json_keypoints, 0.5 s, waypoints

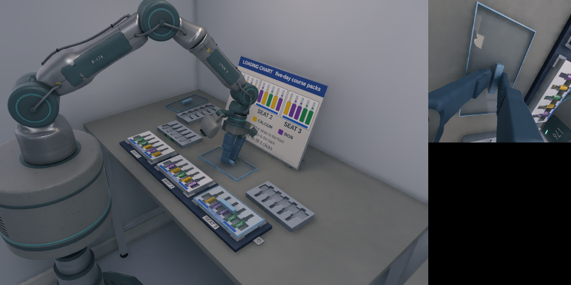R 516 -283 22, -32 3 -95, -94 8 32, 18. Base. Camera -257 -972 718, 61 60 -52, 69 -72 -1
{"arm": {"points": [555.1, -286.6, 135.4, 534.1, -284.9, 15.7, 498.7, -281.9, 27.9]}, "base": [0.0, 0.0, 0.000]}

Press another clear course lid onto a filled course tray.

{"arm": {"points": [555.6, -286.7, 134.0, 530.0, -284.5, 15.9, 503.7, -282.3, 25.0]}}
